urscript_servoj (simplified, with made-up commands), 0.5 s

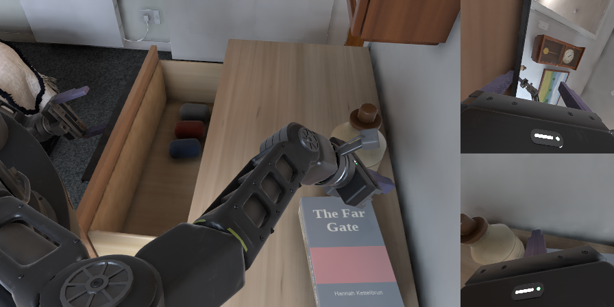R joints -100 -53 -105 111 50 -44 74, 641 -445 363, 75 -26 -62, -32 -95 0, 0. L joints 104 87 30 108 32 73 94, 349 202 252, 65 -63 42, -30 29 91, 110. Torso joints 541. Camera 150 -638 944, 40 54 -74, 80 -60 -1
right: servoj([-1.7426, -0.9274, -1.8319, 1.9357, 0.8779, -0.7766, 1.2858])
right: rq_move(255)
left: servoj([1.8116, 1.5203, 0.5243, 1.8862, 0.5597, 1.2667, 1.6329])
left: rq_move(0)
set_torso([0.541])

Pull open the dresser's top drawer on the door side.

right: servoj([-1.7415, -0.9291, -1.8330, 1.9346, 0.8743, -0.7753, 1.2866])
left: servoj([1.8524, 1.5366, 0.5503, 1.8850, 0.5230, 1.2922, 1.6669])
